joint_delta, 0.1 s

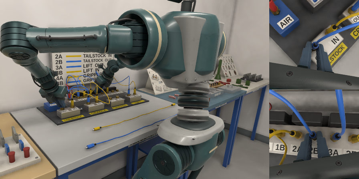R joints 81 14 -106 72 54 -49 61, 625 -26 69, 56 14 -82, 27 -96 1, 13. L joints 86 63 -115 96 108 -29 -37, 505 261 69, 34 -48 -81, -82 -58 0, 12. Torso joints 424. Base. Camera -397 653 408, 69 -68 -25, -69 -72 6

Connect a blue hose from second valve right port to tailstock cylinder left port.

R499498499498503497497515 L500499500499500500500515 B500500500
